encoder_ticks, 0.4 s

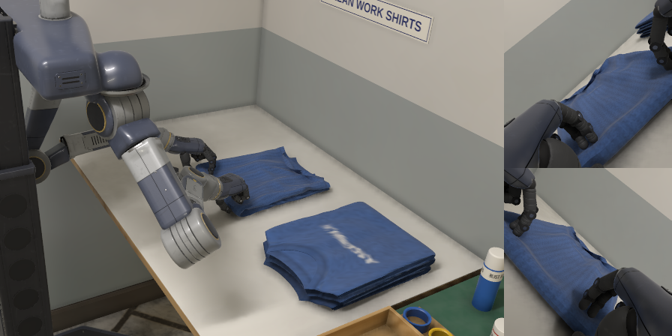R joints 76 51 -133 114 -25 -43 77, 434 -113 824, 38 12 -92, 87 28 40, 25, tips 15 27 124, 24 68 125, 6 66 125, -10 40 66, -22 39 60. L joints 35 -21 -39 111 12 -38 -29, 446 75 826, 38 -13 -91, -87 29 -41, 24, tips 15 -27 125, 23 -66 125, 6 -67 125, -10 -40 66, -21 -39 59. Torso joints 579. Base. Camera -328 -1288 1692, 50 72 -47, 84 -54 7
2911,2626,535,3344,1759,1559,2925,25,15,27,124,24,68,125,6,66,125,-10,40,66,-22,39,60,2449,1811,1600,3314,2186,1620,1719,24,15,-27,125,23,-66,125,6,-67,125,-10,-40,66,-21,-39,59,579,0,0,2048

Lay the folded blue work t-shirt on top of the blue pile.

2904,2622,542,3335,1762,1562,2924,12,15,32,124,24,61,125,6,57,126,-10,40,66,-21,39,60,2452,1820,1594,3302,2185,1625,1725,10,15,-35,125,23,-57,126,6,-58,126,-10,-41,66,-21,-39,59,579,0,0,2048
